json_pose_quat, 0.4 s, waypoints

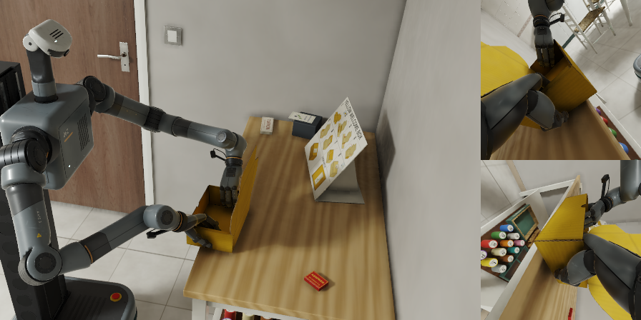R 574 -83 807, 67 -12 -73, 21 98 4, 7, tips 16 38 123, 25 61 123, 6 61 124, -14 63 120. L 605 148 799, 15 -14 -98, 9 99 -13, 11, tips 16 -33 122, 25 -59 122, 6 -61 122, -14 -62 120. Base. Camera 751 -1263 1870, -7 85 -53, 99 12 6
{"right": {"position": [0.574, -0.083, 0.807], "rotation": [0.364, 0.105, 0.925, -0.021], "gripper": 0.007, "thumb": [0.016, 0.038, 0.123], "index": [0.025, 0.061, 0.123], "middle": [0.006, 0.061, 0.124], "ring": [-0.014, 0.063, 0.120]}, "left": {"position": [0.605, 0.148, 0.799], "rotation": [0.076, 0.038, 0.994, -0.066], "gripper": 0.011, "thumb": [0.016, -0.033, 0.122], "index": [0.025, -0.059, 0.122], "middle": [0.006, -0.061, 0.122], "ring": [-0.014, -0.062, 0.120]}, "base": [0.000, 0.000, 0.000]}

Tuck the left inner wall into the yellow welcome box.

{"right": {"position": [0.575, -0.084, 0.801], "rotation": [0.367, 0.105, 0.924, -0.022], "gripper": 0.000, "thumb": [0.019, 0.046, 0.120], "middle": [0.006, 0.060, 0.124], "ring": [-0.014, 0.062, 0.121]}, "left": {"position": [0.606, 0.143, 0.801], "rotation": [0.075, 0.037, 0.994, -0.076], "gripper": 0.000, "thumb": [0.022, -0.065, 0.108], "index": [0.023, -0.045, 0.118], "middle": [0.006, -0.053, 0.121], "ring": [-0.014, -0.057, 0.119]}}
